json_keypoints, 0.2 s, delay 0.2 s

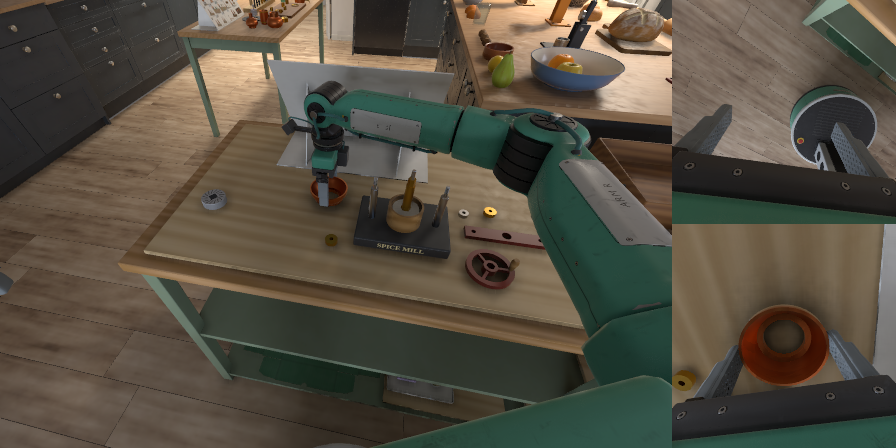R 708 -121 48, 0 0 -100, 92 -40 0, 91. L 436 420 191, 0 0 -100, 0 -100 0, 110. Base. Camera 133 -15 528, 68 -15 -72, -21 -98 0
{"right": {"points": [707.7, -120.6, 167.9, 657.0, -98.5, 47.8, 758.9, -142.7, 48.0]}, "left": {"points": [435.8, 420.0, 310.8, 435.7, 354.9, 190.9, 435.6, 484.9, 190.8]}, "base": [0.0, 0.0, 0.000]}

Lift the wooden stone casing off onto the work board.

{"right": {"points": [707.9, -120.4, 170.0, 650.3, -95.5, 49.8, 766.0, -145.7, 50.1]}, "left": {"points": [436.0, 420.0, 310.7, 436.0, 355.0, 190.6, 435.9, 485.0, 190.7]}, "base": [0.0, 0.1, 0.000]}
